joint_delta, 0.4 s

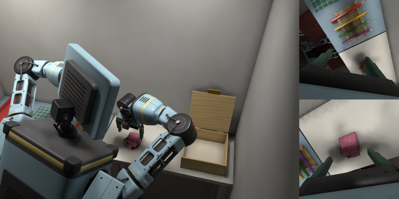R joints 146 22 -104 110 -75 76 -104, 452 -43 83, 8 3 -100, 15 -99 -2, 109. L joints 155 38 -95 124 119 -88 153, 373 129 163, 0 0 -100, 93 -37 0, 100. Torso joints 326. Base. Camera -280 -633 1072, 64 42 -64, 54 -84 -1

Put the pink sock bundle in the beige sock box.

R494491500490492508456500 B500500500
